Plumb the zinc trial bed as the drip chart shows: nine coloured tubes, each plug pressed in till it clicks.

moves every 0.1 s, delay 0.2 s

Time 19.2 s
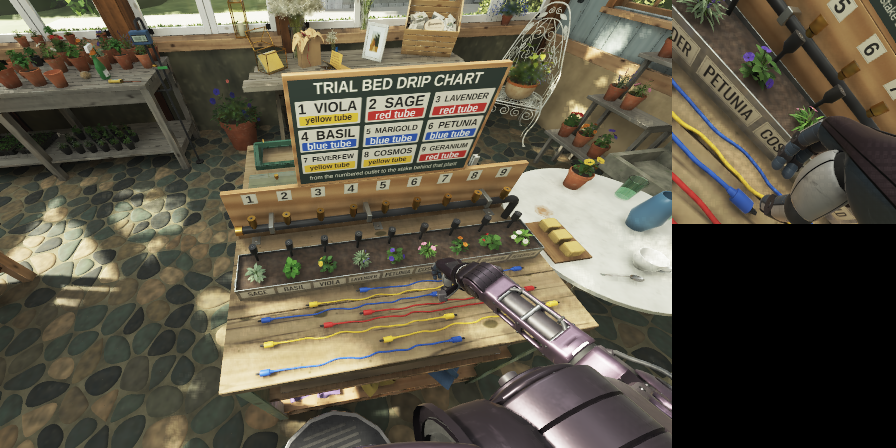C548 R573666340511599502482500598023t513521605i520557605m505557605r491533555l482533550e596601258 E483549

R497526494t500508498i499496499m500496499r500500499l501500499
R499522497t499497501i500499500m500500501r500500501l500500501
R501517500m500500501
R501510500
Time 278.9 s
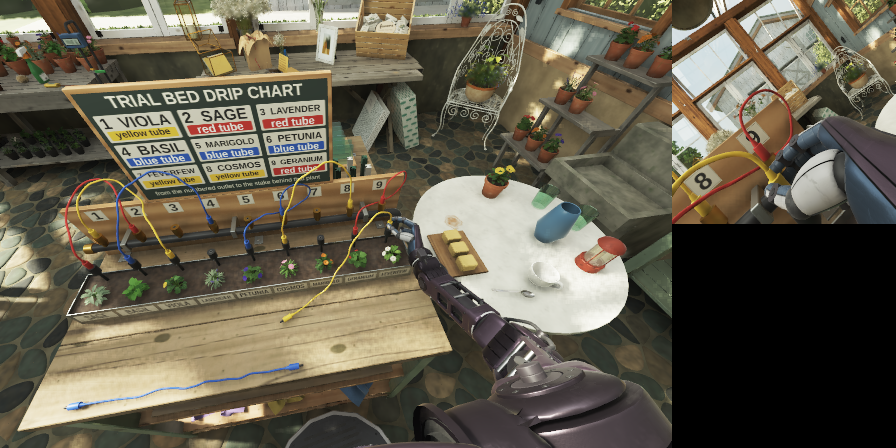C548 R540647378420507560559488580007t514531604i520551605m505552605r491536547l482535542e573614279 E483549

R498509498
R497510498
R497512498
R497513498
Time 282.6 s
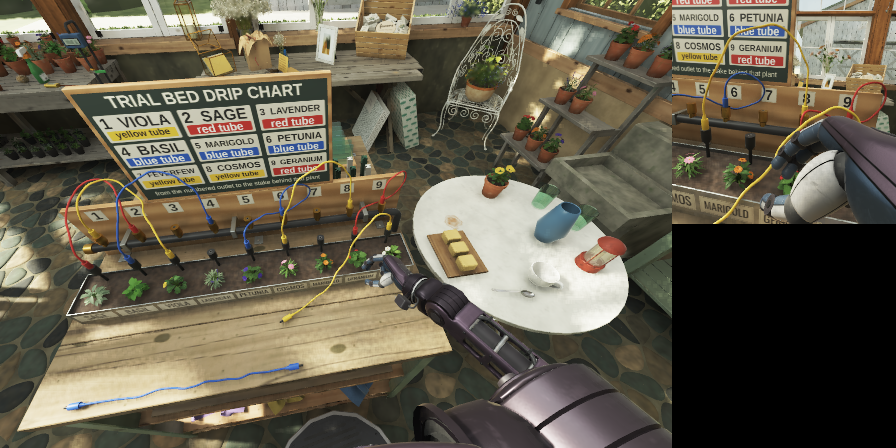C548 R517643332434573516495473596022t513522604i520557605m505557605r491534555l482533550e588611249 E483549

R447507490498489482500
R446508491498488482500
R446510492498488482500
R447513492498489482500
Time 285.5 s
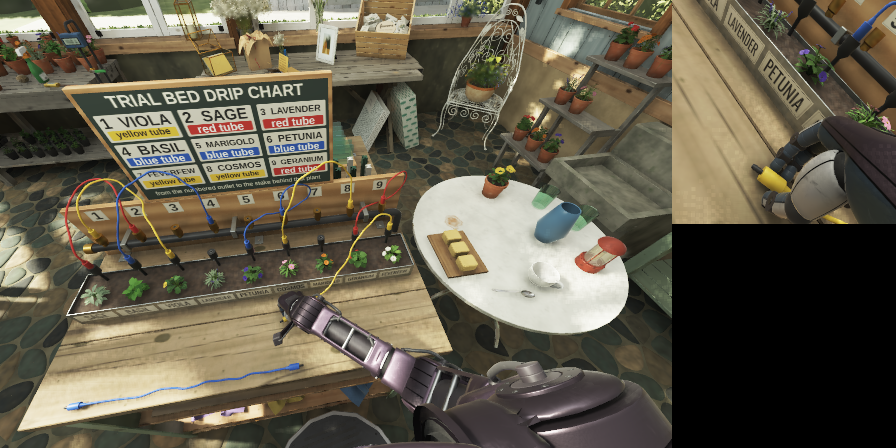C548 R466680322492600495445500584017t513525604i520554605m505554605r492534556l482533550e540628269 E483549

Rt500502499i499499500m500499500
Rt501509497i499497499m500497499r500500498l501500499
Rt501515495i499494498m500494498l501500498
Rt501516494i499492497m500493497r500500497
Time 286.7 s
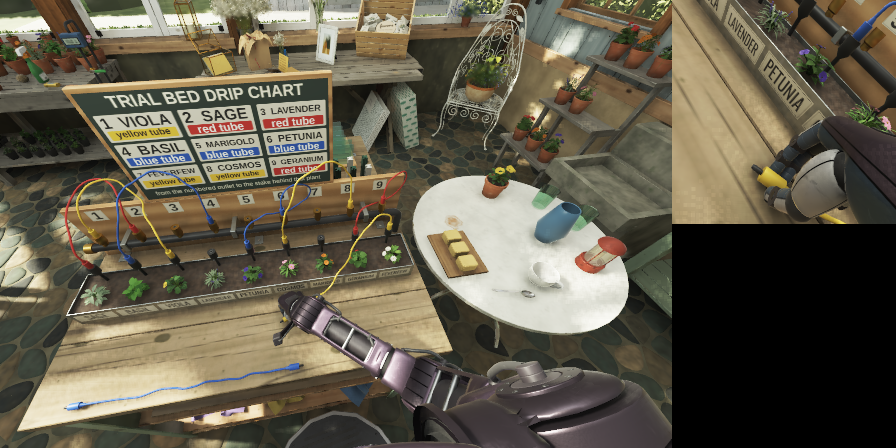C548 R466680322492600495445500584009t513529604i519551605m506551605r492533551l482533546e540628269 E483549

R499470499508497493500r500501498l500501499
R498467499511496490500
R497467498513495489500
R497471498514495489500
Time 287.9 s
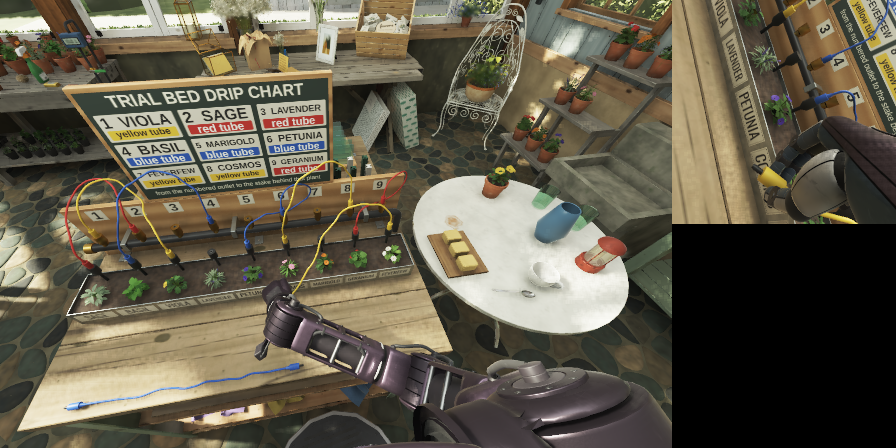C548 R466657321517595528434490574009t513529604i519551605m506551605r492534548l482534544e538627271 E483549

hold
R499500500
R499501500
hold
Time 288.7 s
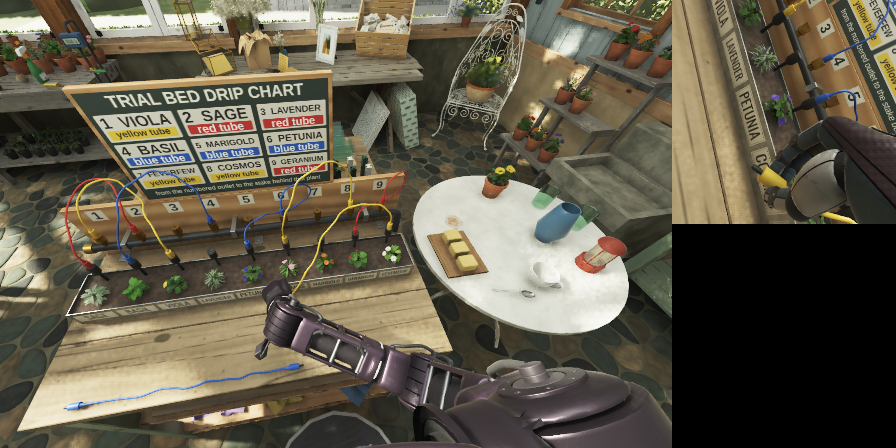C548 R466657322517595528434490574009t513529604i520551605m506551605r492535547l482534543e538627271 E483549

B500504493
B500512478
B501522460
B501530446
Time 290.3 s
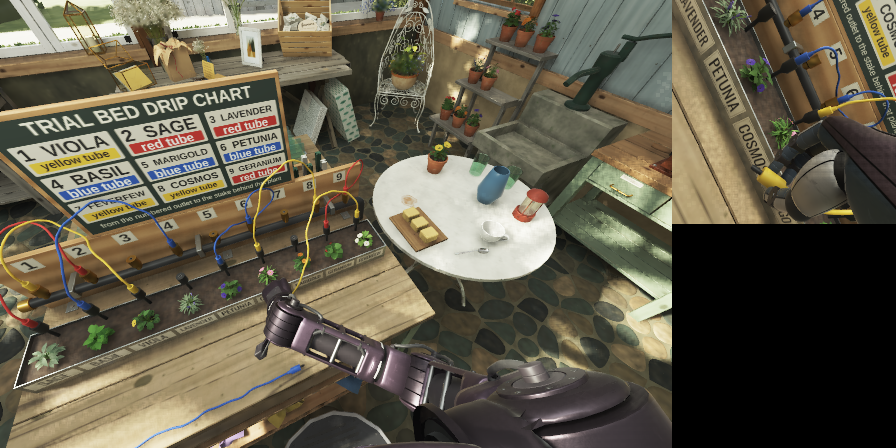C548 R466657322516595528434490574010t513528604i521551605m505550605r491536547l481536543e538627271 E483549

hold
hold
hold
hold
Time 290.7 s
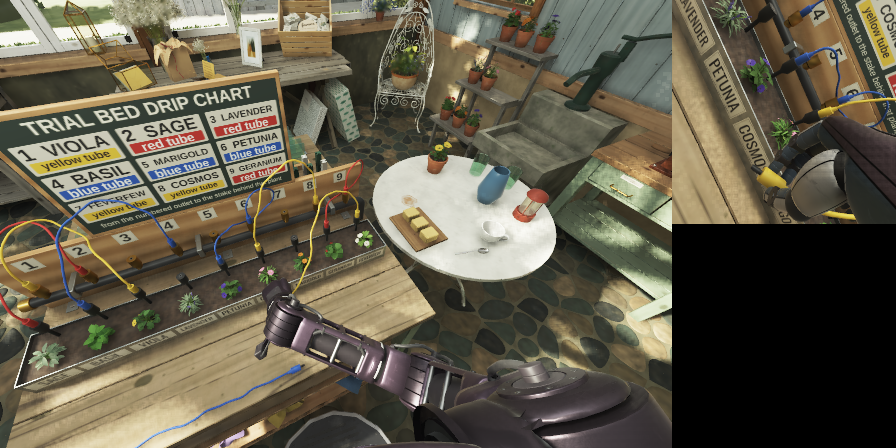C548 R466657322517595528434490574010t513528604i521551605m505550605r491536547l481536543e538627271 E483549

hold
hold
hold
hold
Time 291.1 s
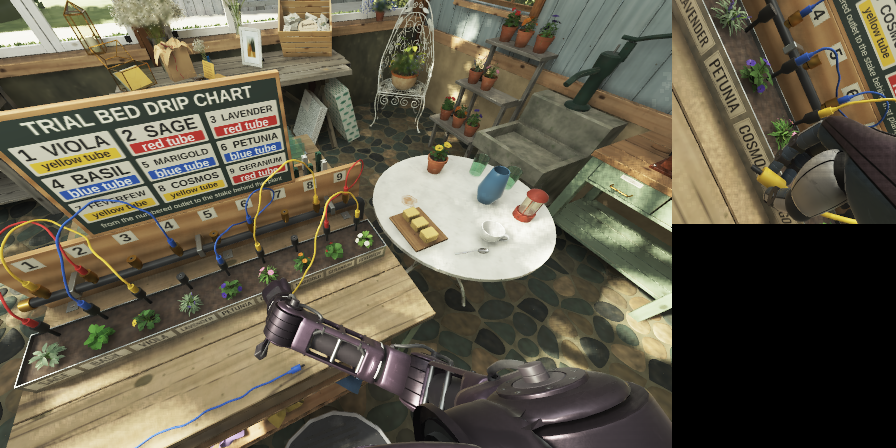C548 R466657322517595528434490574010t513528604i521551605m505550605r491536547l481536543e538627271 E483549

hold
R500499500501498499500
R500497500502497499500
R500497500502496499500
R500497500502496499500
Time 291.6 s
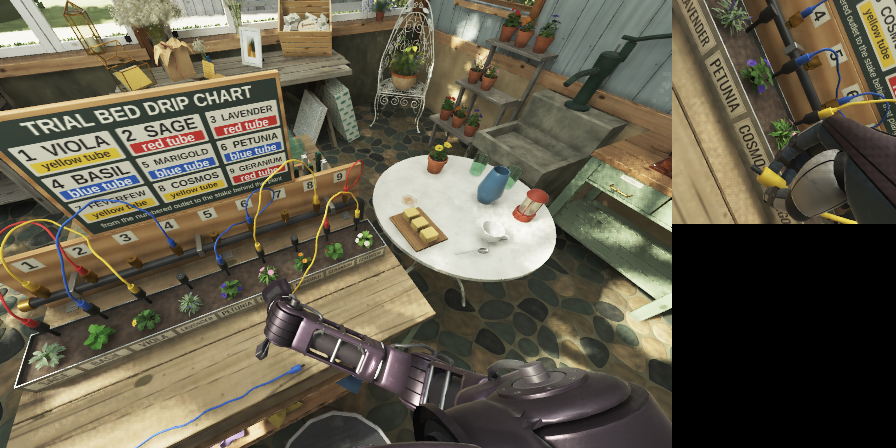C548 R466657322517594529433490573010t513528604i521551605m505550605r491536547l481536543e538627272 E483549

R501497500502496498500
R501496501503495498500
R501494501504493498500
R501492501506490497500
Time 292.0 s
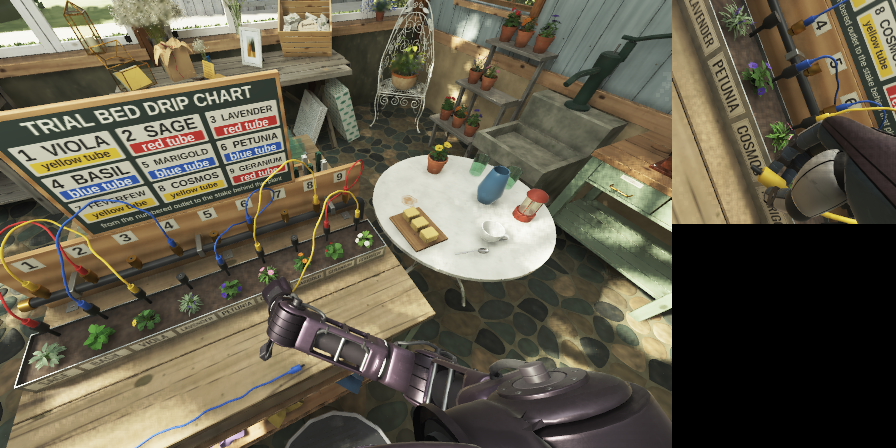C548 R467655322517593532429489569010t513528604i521551605m505550605r491536547l481536543e540627273 E483549

R502490502508487496500
R503488503510485495500
R503487504511485495500t500510497i499495498m500494497
R503487505512485495500
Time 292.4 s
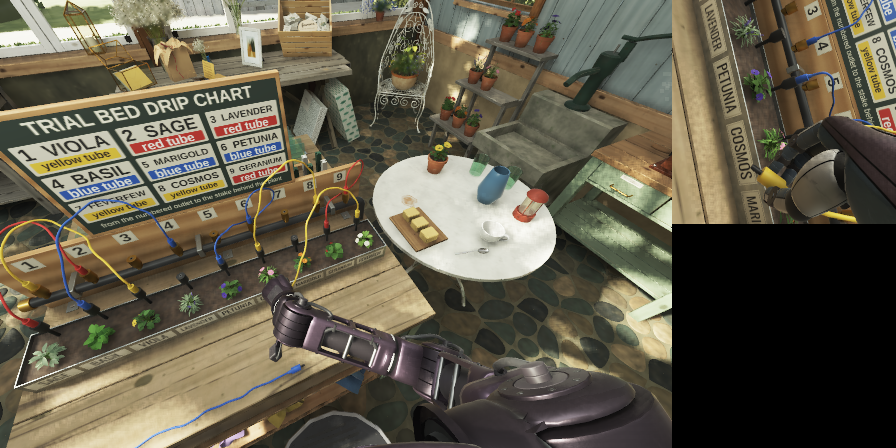C548 R468652323515589543419487557010t513528604i521551605m505550605r491536547l481536543e544625275 E483549

R502486507513485495500
R502486508513485495500
R501486510514486496500
R501486512515487496500
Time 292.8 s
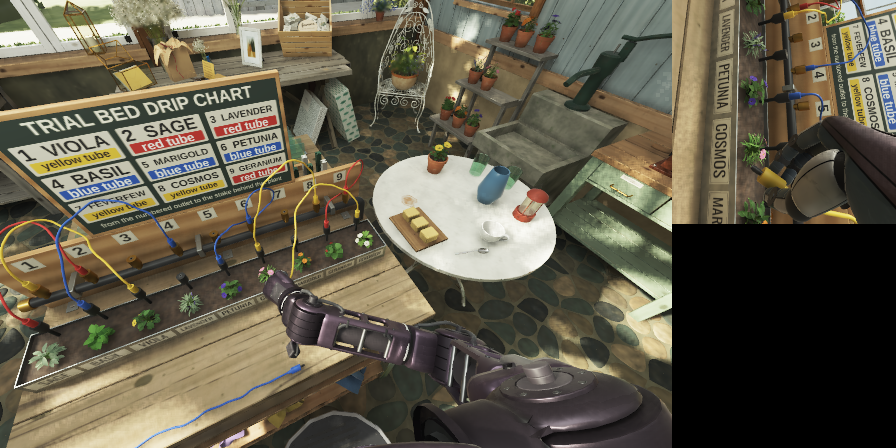C548 R469646326510579560408485536010t513528604i520550605m505550605r491536547l481536543e551622280 E483549

R499485514516489496500
R498485517516490496500
R495486521517492495500
R494486526518493495500
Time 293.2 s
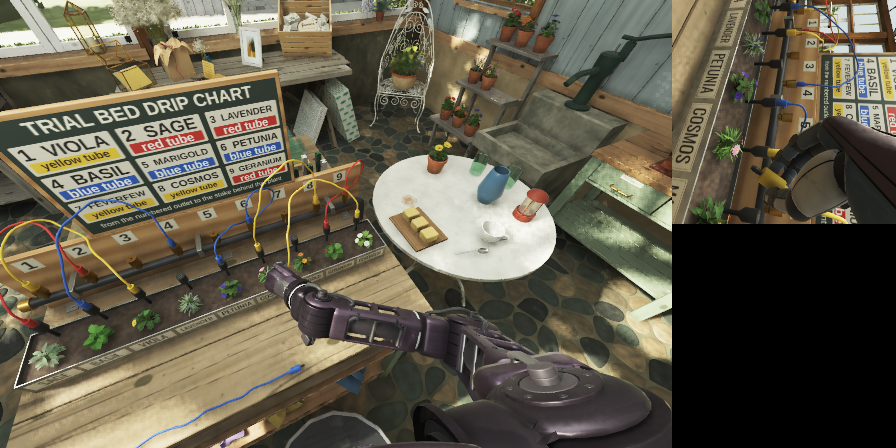C548 R469640332503565576403485517010t513528604i520550605m505550605r491536547l481536543e556618285 E483549

R490487531519496494500e492493515
R488489537519498494500e485494515
R484491543519501494500e476496514
R483493549518503493500t501512496i499495498m500494497e470496513
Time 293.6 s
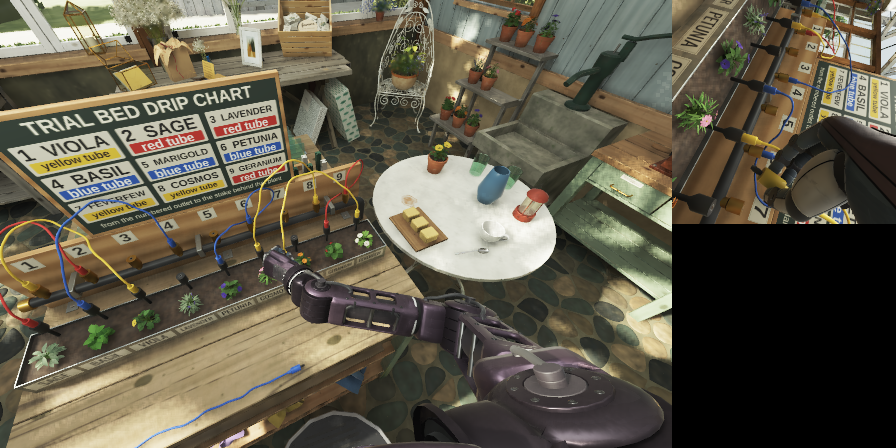C548 R467635342500547588401489506010t513528604i520550605m505550605r491536547l481536543e555615290 E483549

R483496552516505493500t501514495i498494498m500493496e465495514
R486498553513506494500t501515495i498493498m500492496
R490502551509505495500
R494505549506504497500
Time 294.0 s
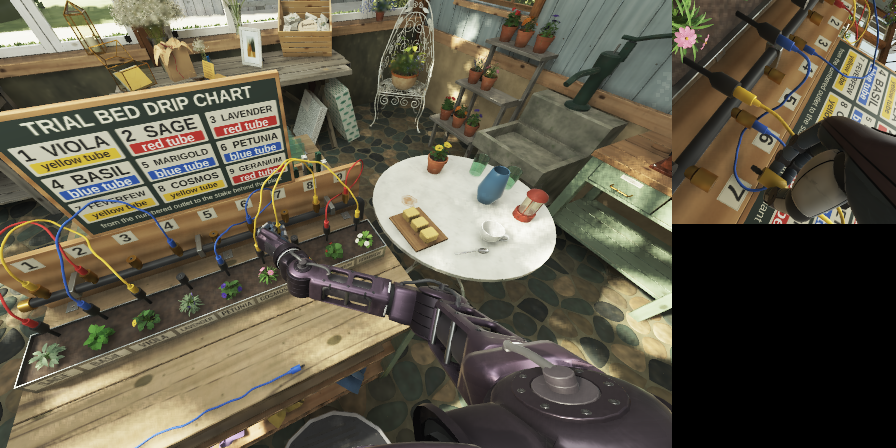C548 R460631364508521597400497508009t513528604i520550605m505550604r491536547l481536543e544613296 E483549

R497508544503502498500
R500510536501501499500
R500511524500501500500
R500511513
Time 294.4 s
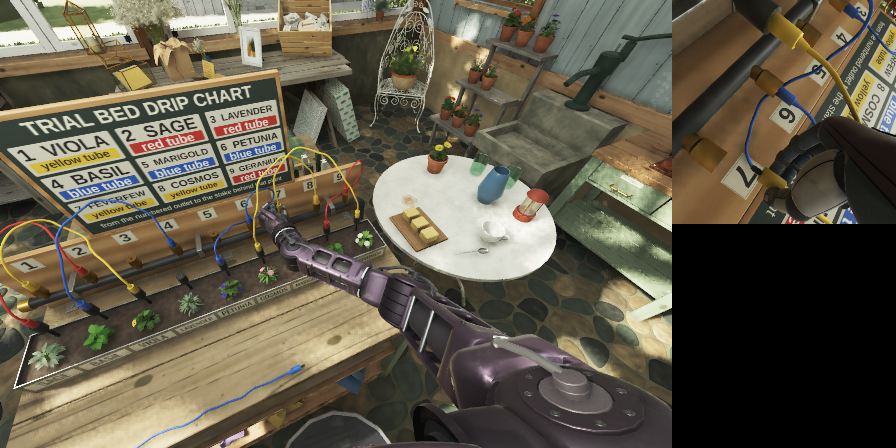C548 R458633383513513598401501513009t513528604i520550605m505550604r491536547l481536543e531610300 E483549

R500508504500500500500
hold
hold
R500499499
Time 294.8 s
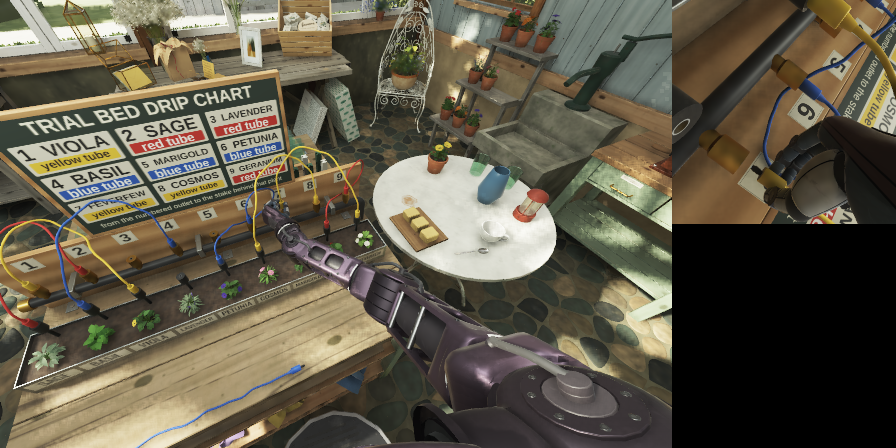C548 R459637388513512598401501513009t513528604i520550605m505550604r491536547l481536543e525608301 E483549

hold
hold
hold
R500498498
hold
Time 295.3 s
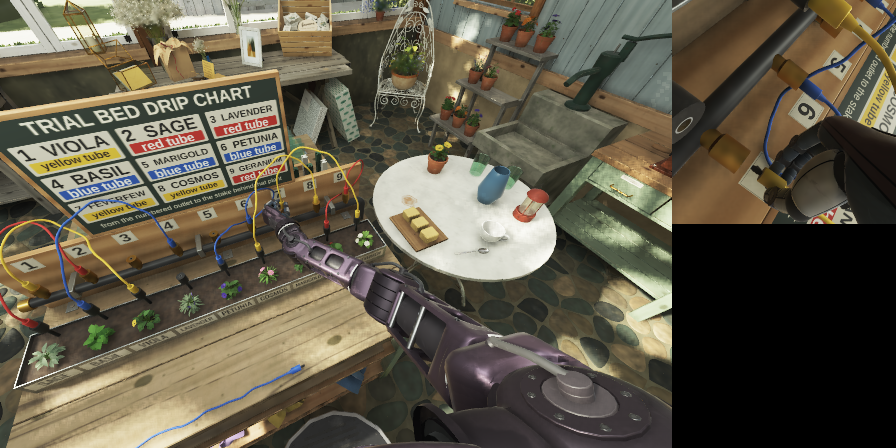C548 R459637388513513598401501513009t513528604i520550605m505550604r491536547l481536543e525608301 E483549

hold
hold
R499502499499500500500
R500504500498500500500
R500505500
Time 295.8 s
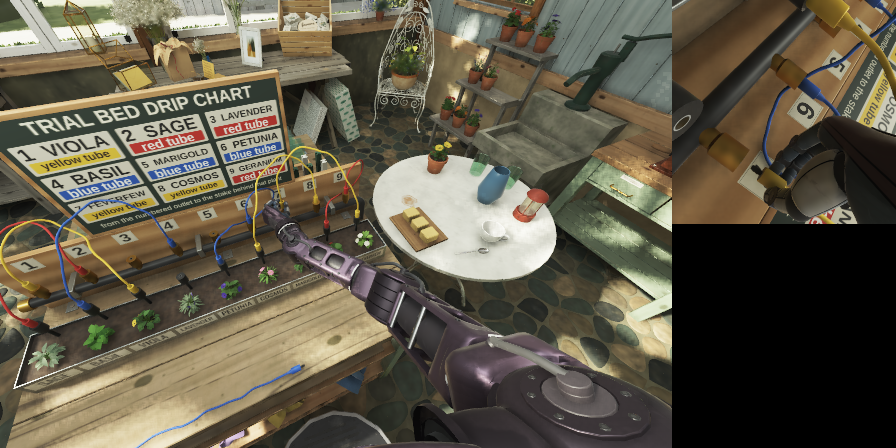C548 R459636388513513598401501513009t513528604i520550605m505550604r491536547l481536543e525608301 E483549

R499504499
R499504499
R499504499
R499504499
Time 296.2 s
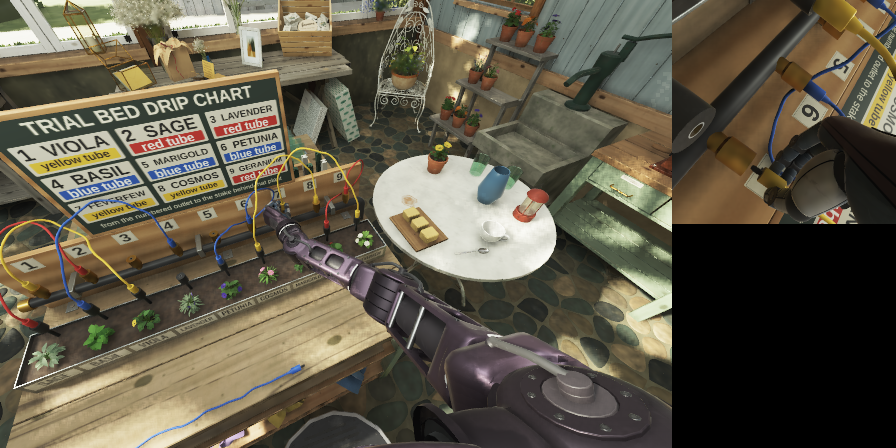C548 R459638388513514598401501513009t513528604i520550605m505550604r491536547l481536543e524608301 E483549

R499504498
hold
hold
hold
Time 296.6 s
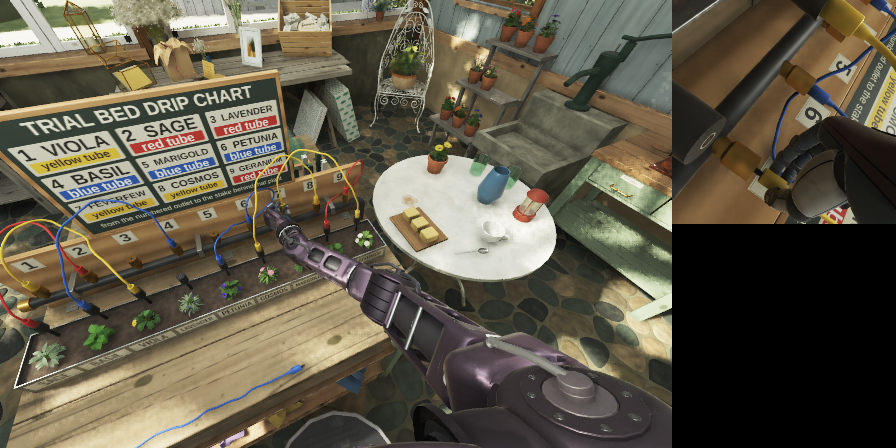C548 R459640388513514598401501513009t512528604i519550605m505550604r491536547l481536543e523608301 E483549

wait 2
R501503499t504522491i499490496m499490495
R501505499t504525489i499488495m499489494
R501507499m500488494
R502508499
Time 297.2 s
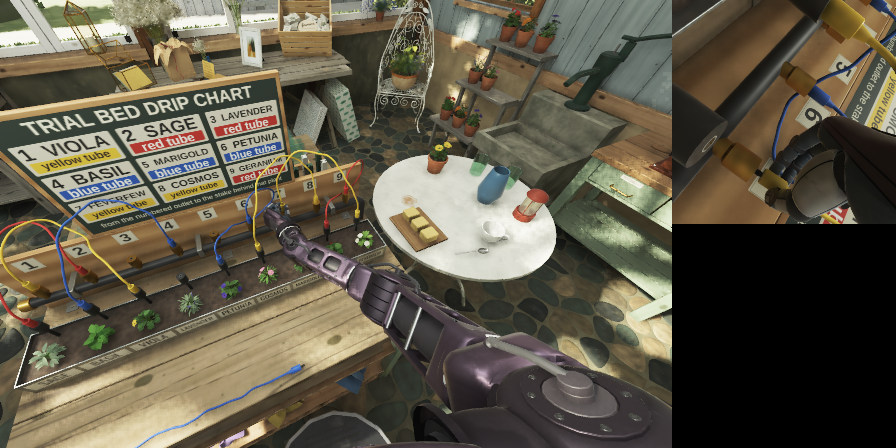C548 R459640388513514598401501513009t511528604i519550605m505550604r491536547l481536543e523608301 E483549

R503509499
R503510500499501500500t506525489
R503511500
R503512500
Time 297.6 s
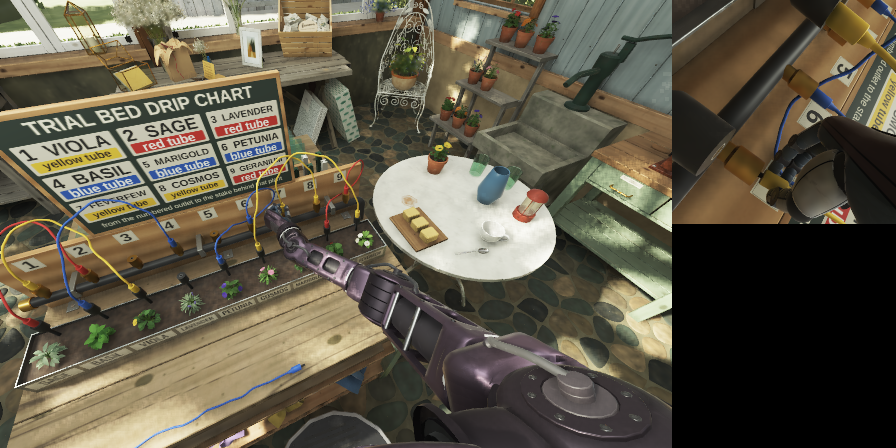C548 R459641388513513598401501513008t510529604i521549605m505550604r491536547l481536543e522608301 E483549

R504513500
R504514501t511525490m499487494
Rt509525489i497489496m499488495
hold
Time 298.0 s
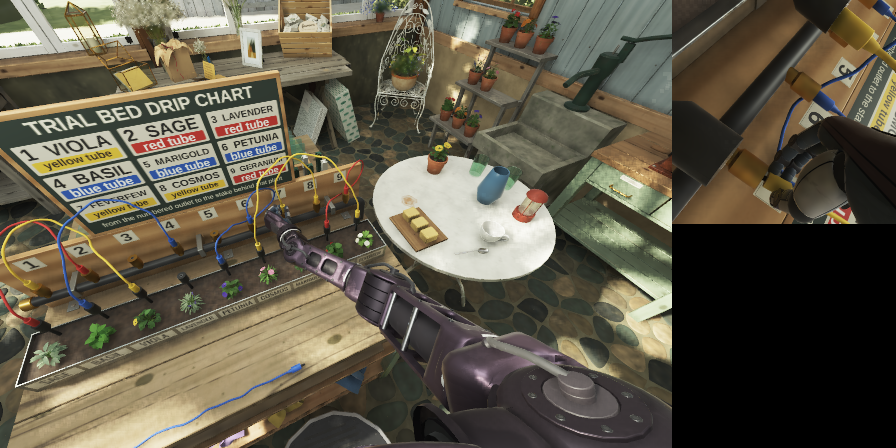C548 R459642389513513598401500513008t507529603i521549605m505551604r491536547l481536543e521608302 E483549

hold
hold
hold
R501505500499500499500
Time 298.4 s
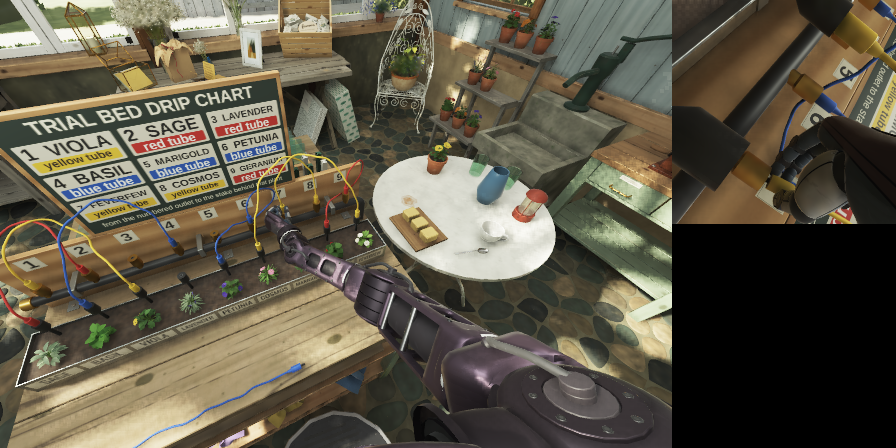C548 R459643389513513598401500513008t504530603i519549605m505551605r491536547l481536543e520607302 E483549

R500501499500500500500t509519493i499491497m500490496
R500500499t503507498i500497499m500497499
Rt499499500i500501500m500501500
Rt499497500i500503500m500503500
R500501499t500496500i500505500m500505500
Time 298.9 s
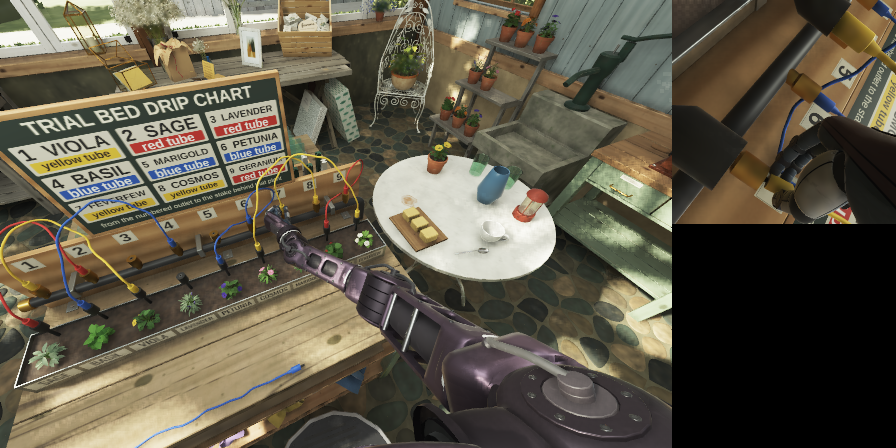C548 R459643388513513598401499513008t505530603i519549605m505551605r491536547l481536543e521608301 E483549

Rt505493501i500507500m500506500r500498502l501498502
Rt507495501i500507500m500503500r500498505l501497503
Rt506497501i501504500r500500504l500499503
R499498499t504499500i501500500r500500503l500499502
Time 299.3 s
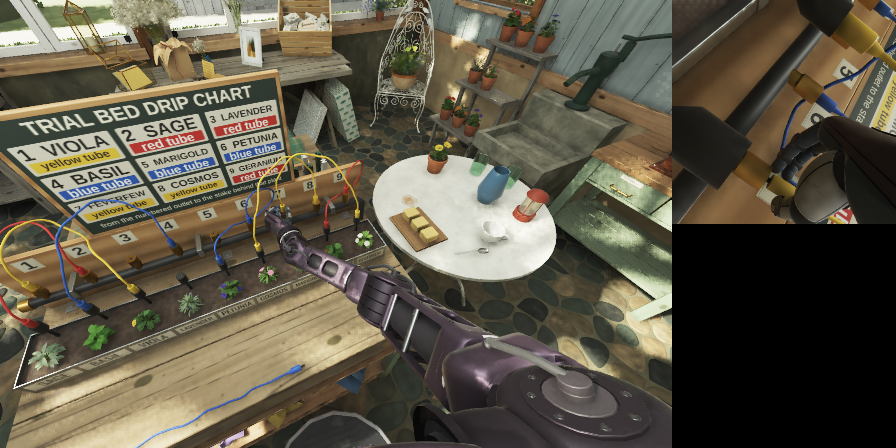C548 R459643387513513598401500513019t505524604i519555605m505557605r491535548l482535543e521608300 E483549

R499494500501500500500
R499489500502500499500t502500500r500500502l500500501
R499487501502500499500r500500502l500500501
R500489501502500499500l501500501
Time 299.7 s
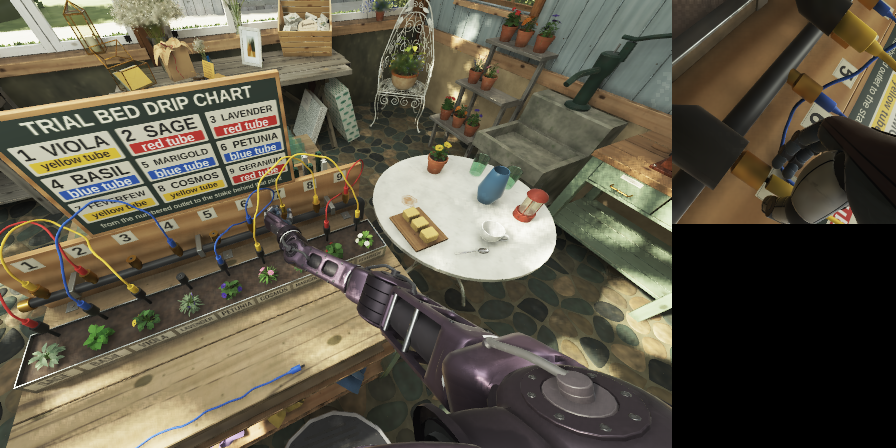C548 R459642388513513598401500513024t511521604i520558605m505558605r491534552l482533546e522608300 E483549

R500493500r500500502l501500501
Rl501500501
Rl500500501
R499499499t500505500i500496500m500495500l500500502
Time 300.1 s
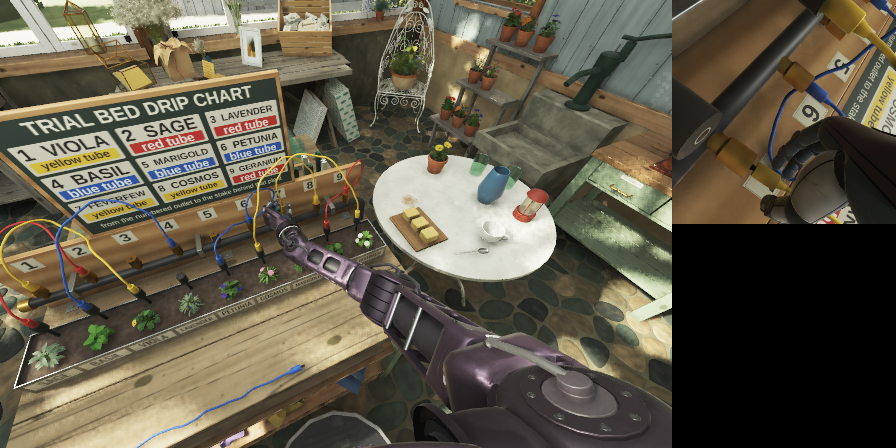C548 R459638388513511599401500513024t512521604i520557605m505558605r491534554l482533548e523608301 E483549

hold
Ri500496500m500495500
Rt500504500i500496500m500495500
Rt500504500i500496500m500495500
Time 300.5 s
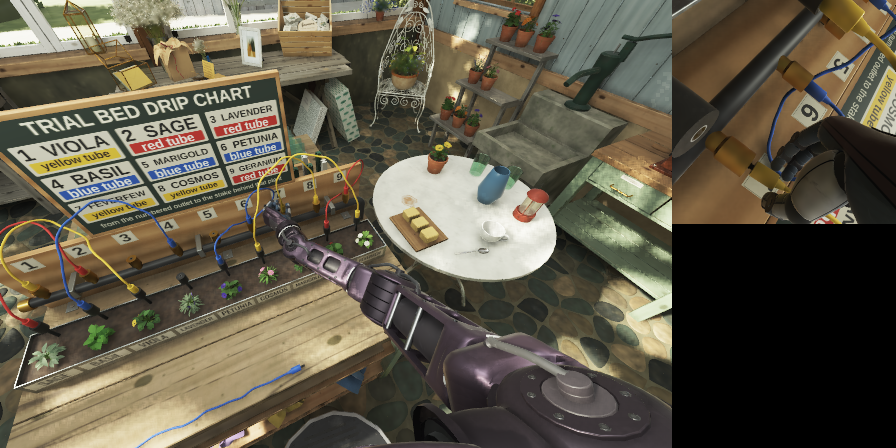C548 R459638388513511599401500513017t513525604i520555605m505554605r491534555l482533550e523608301 E483549

Rt500504500i500496500m500495500
Rt500499500i500499500m500495500
Ri499500500m500495500
hold
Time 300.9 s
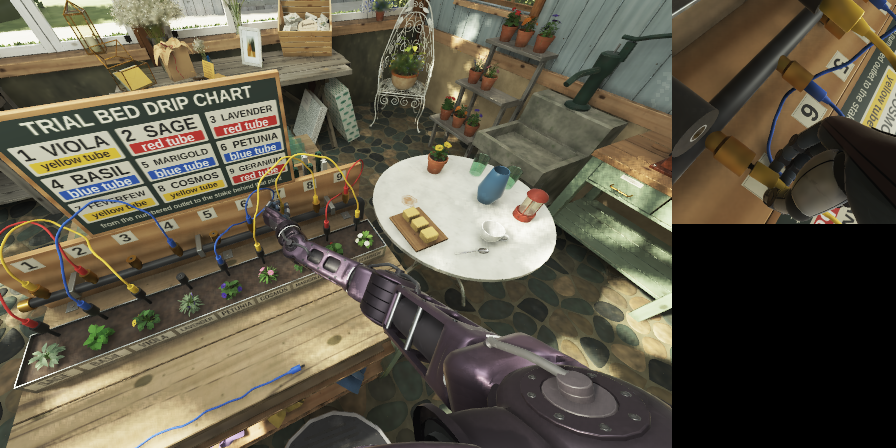C548 R459638388513511599401500513009t512528605i521551605m505548606r491534555l482533550e523608301 E483549

Rt501510498i499496499m500497498l500500499
Rt502516495i499493498m500495496r500500497l501500498
hold
Rt503515495i499493498m500494497l501500498
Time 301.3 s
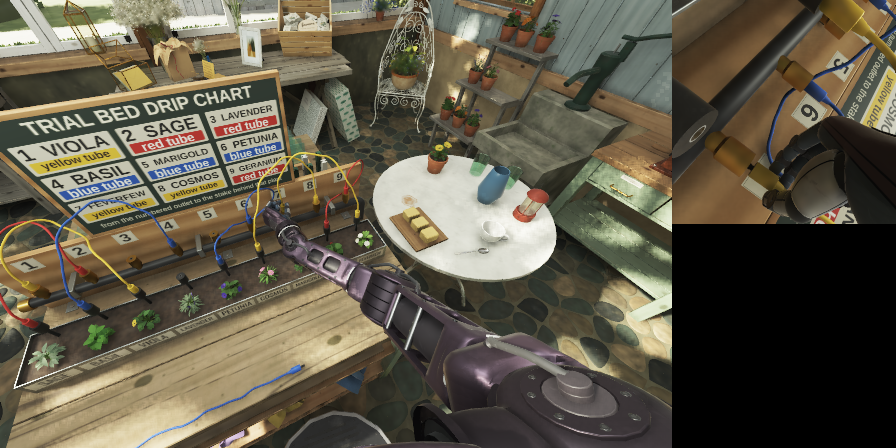C548 R459638388513511599401500513008t512526605i520550605m505545606r491534555l482533550e523608301 E483549

R499502499t503517494i499492497m499493496r500500498l501500498
R499504499t503518493i499491497r500500498l500500498
R500506498t504520492i498490496m499492495r500500498l500500498
R500507499t505522491i498489496m500491495r500500498l500500498
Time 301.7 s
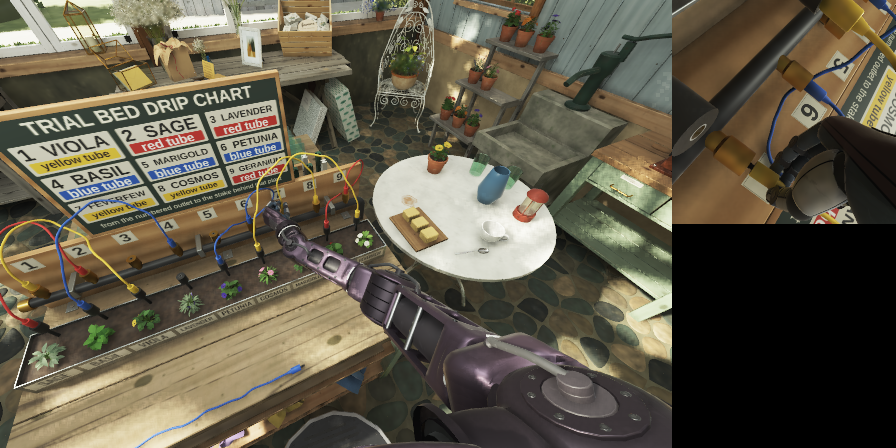C548 R459638389513510599401500513004t511530604i520549605m505544605r491534552l483533547e523608301 E483549

R500509499t506524489i498488495m500489494r500500498
R500510499t507525489r500501498l500501498
R501512499i498488495r500501498
R501513499t507525489
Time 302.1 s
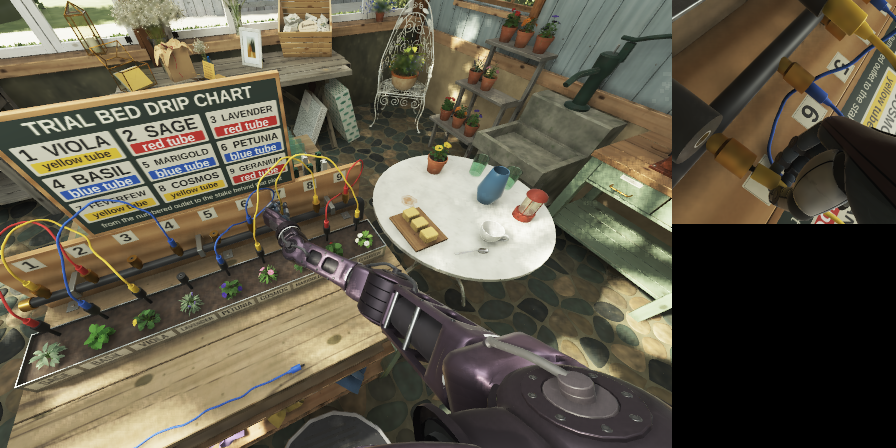C548 R458639389513510599401500513002t509531604i520548605m505544604r492534550l482533545e521608302 E483549

R501515499
R501515499
R501514499
hold
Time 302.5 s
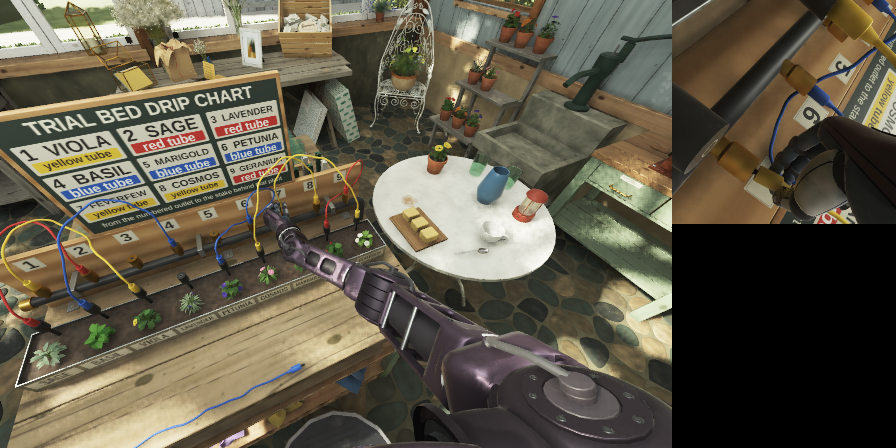C548 R458640389513509599401499513002t505532603i520548605m505545605r492535548l482534543e520607302 E483549

R502513499
hold
hold
R503510499
R504508500
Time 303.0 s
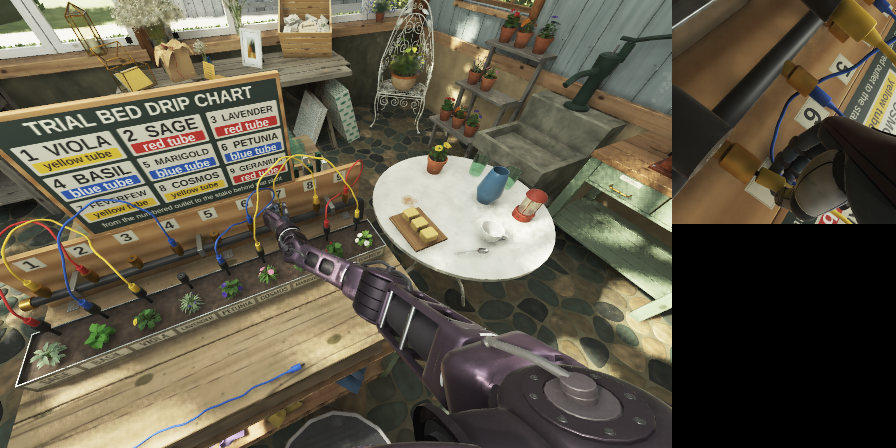C548 R458640390513509599401499513001t504532603i520548605m505545605r492535548l482534543e519607303 E483549

R506508500
R506509500
R506511500
R505512500
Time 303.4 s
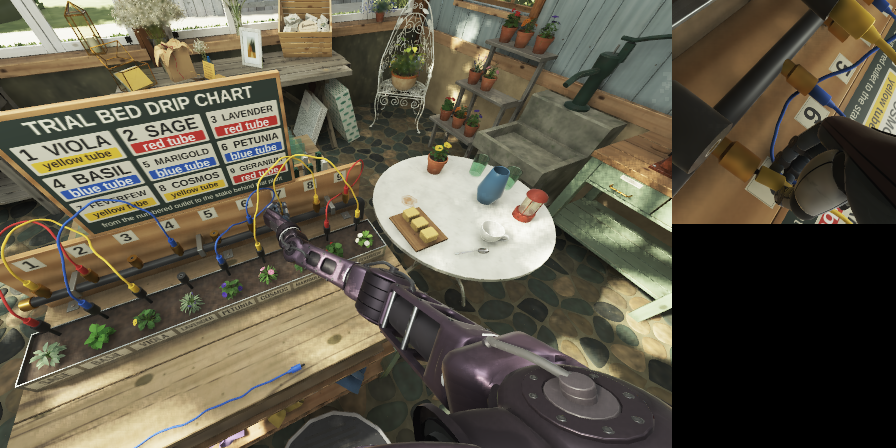C548 R459640389513509599401499513001t504533603i520549605m505545605r492535548l482534543e521607302 E483549

R504514500
R504515500
R504515500498501499500
hold
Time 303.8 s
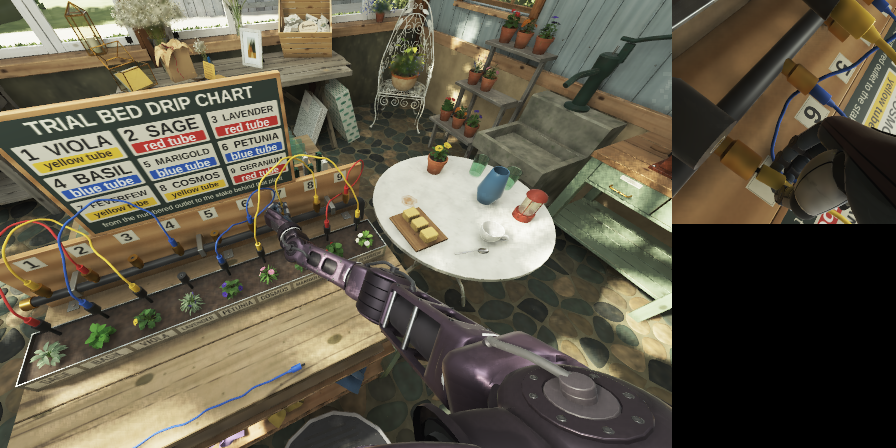C548 R459640390513509599401499513001t504534603i520549605m505545605r492535548l482534543e521607303 E483549

hold
R504511500
R504508500
R504505500
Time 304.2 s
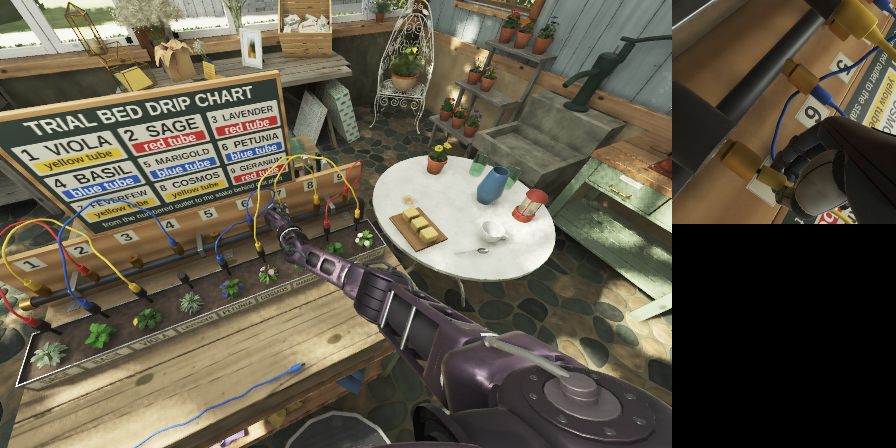C548 R459640390513509599401499514001t504534602i520549605m505545605r492535548l482534543e520607303 E483549

R504503500
R503503500
hold
hold
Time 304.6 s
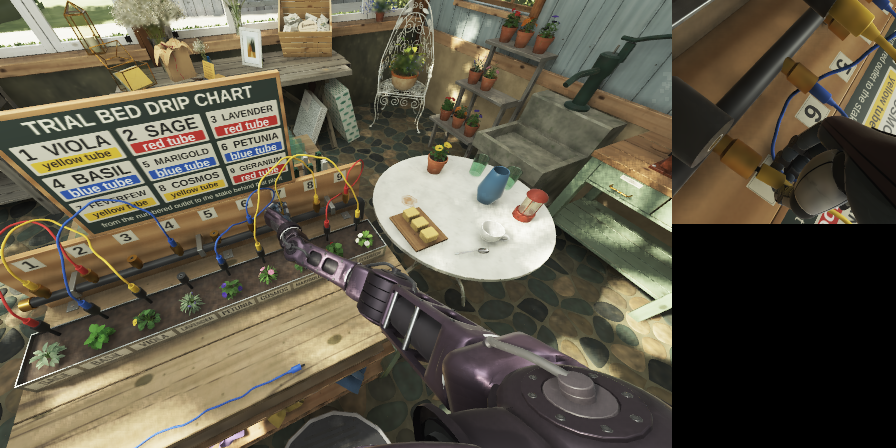C548 R459640389513510599401499514001t505534602i520550605m505545605r492535548l482534543e522608301 E483549

R504504500
R505503501
R506503501
hold
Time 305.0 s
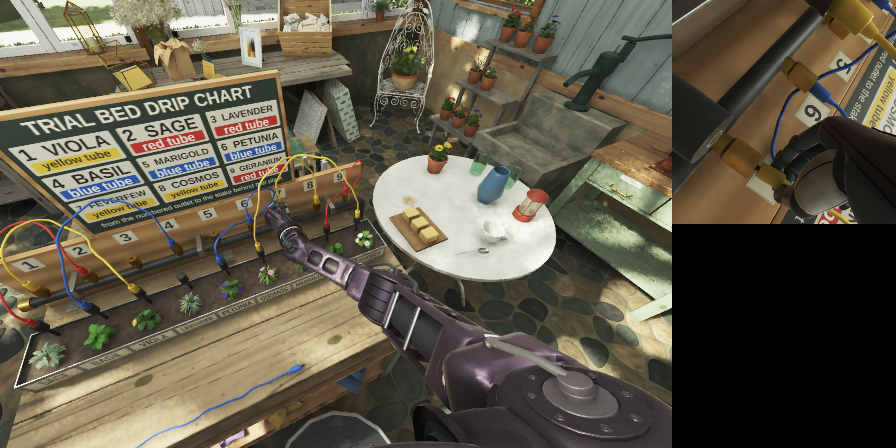C548 R460639389513510599401499513000t506534603i520550605m505545605r492535548l482534543e522608301 E483549

R503506500
R502508500
R503510500
R503511500
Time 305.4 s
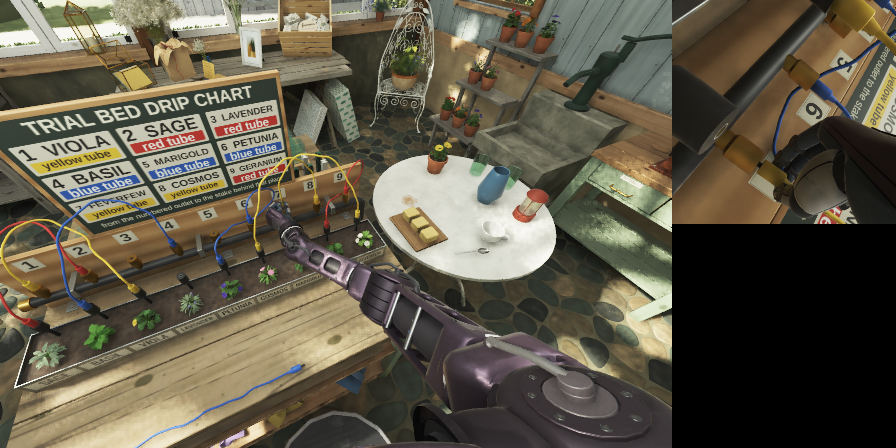C548 R460639390513510599401499514000t506535602i520551606m505544605r492535548l482534543e523608301 E483549

R503513500
R503514499
hold
hold
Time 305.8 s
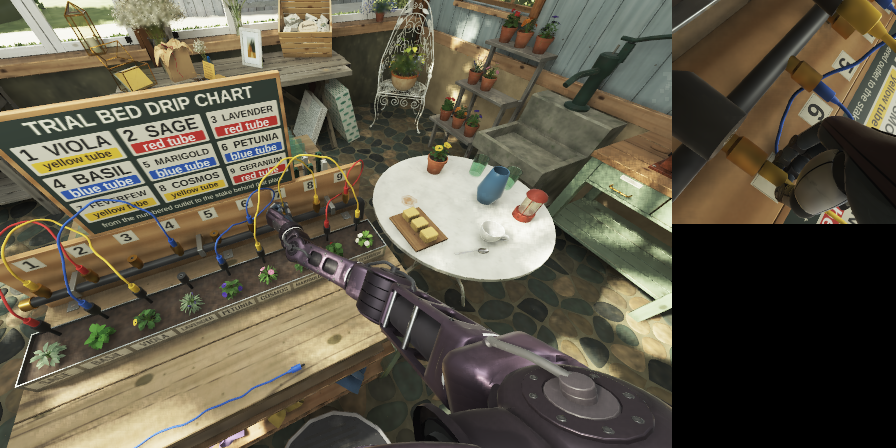C548 R460641390514509599401499514000t506536602i520551606m505544605r492535548l482534543e521607302 E483549

hold
R500505498
R498501498i497485494m499488493r500501499l500501500
R497501498t509513494i498489496m499493495r500500501l500500501
R498501498t507500500i499498499m500503499l500499504
